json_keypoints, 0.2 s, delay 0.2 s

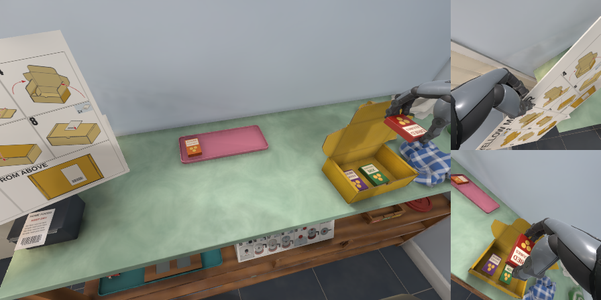R 420 -500 1075, 3 -1 -100, 99 12 3, 71, tips 17 4 124, 28 91 125, 6 91 125, -16 86 121. L 472 366 1264, -29 8 -96, -93 -26 26, 0, tips 17 -39 123, 24 -53 124, 6 -51 124, -13 -51 121. Base. Camera 128 -15 1395, 67 -13 -73, -19 -98 0
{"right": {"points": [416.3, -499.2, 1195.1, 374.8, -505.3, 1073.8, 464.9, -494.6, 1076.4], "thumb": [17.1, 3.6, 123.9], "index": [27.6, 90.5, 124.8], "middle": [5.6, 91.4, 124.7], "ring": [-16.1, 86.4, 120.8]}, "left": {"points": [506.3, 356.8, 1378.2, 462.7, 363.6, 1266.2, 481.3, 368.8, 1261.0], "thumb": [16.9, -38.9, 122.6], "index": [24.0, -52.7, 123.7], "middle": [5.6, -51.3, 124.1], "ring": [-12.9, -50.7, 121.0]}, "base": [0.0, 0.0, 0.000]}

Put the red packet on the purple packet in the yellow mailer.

{"right": {"points": [431.9, -485.8, 1081.3, 394.5, -495.4, 961.4, 470.0, -486.3, 961.3], "thumb": [18.0, 17.2, 123.9], "index": [26.6, 82.0, 125.1], "middle": [5.6, 86.4, 124.7], "ring": [-16.3, 86.2, 120.8]}, "left": {"points": [506.3, 356.6, 1378.9, 462.7, 363.4, 1266.9, 481.3, 368.7, 1261.8], "thumb": [20.8, -69.7, 107.4], "index": [22.9, -36.0, 114.8], "middle": [5.6, -38.2, 116.1], "ring": [-12.9, -48.8, 119.9]}}
